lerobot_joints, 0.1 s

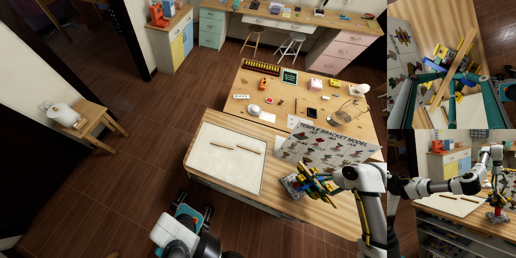R joints 125 68 -96 95 96 -104 -113, 608 -496 192, 5 -5 -100, -76 64 -7, 12, tips 0 -19 199, 9 5 198, -5 6 198. Torso joints 193. Base. Camera 219 23 933, 41 25 -88, 50 -87 -1
{"j1.pos": 125.2, "j2.pos": 68.1, "j3.pos": -95.6, "j4.pos": 94.8, "j5.pos": 95.9, "j6.pos": -103.8, "j7.pos": -113.3, "grip.pos": 7, "thumb_x.pos": 0.0, "thumb_y.pos": -19.2, "thumb_z.pos": 199.4, "index_x.pos": 8.8, "index_y.pos": 5.3, "index_z.pos": 197.7, "middle_x.pos": -4.7, "middle_y.pos": 5.9, "middle_z.pos": 198.4, "t1.pos": 193.3, "forward.pos": 0.0, "left.pos": 0.0, "turn_left.pos": 0.0}

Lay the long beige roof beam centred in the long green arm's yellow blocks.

{"j1.pos": 125.3, "j2.pos": 68.1, "j3.pos": -95.6, "j4.pos": 94.8, "j5.pos": 95.9, "j6.pos": -103.8, "j7.pos": -113.3, "grip.pos": 8, "thumb_x.pos": 0.0, "thumb_y.pos": -19.8, "thumb_z.pos": 199.3, "index_x.pos": 9.7, "index_y.pos": 5.0, "index_z.pos": 197.6, "middle_x.pos": -5.6, "middle_y.pos": 5.5, "middle_z.pos": 198.1, "t1.pos": 193.3, "forward.pos": 0.0, "left.pos": 0.1, "turn_left.pos": 0.0}
